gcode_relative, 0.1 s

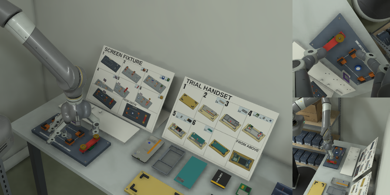R 437 -140 110, 7 -3 -100, -50 86 -6, 68, tips 0 -46 173, 30 119 161, 0 45 175, -30 119 162. Base. Camera -378 -623 964, 79 21 -58, 31 -95 8

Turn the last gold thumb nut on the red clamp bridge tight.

G91 G1 X4.3 Y5.6 Z11.8 A-0.5 B-1.3 C0.0 S68.1
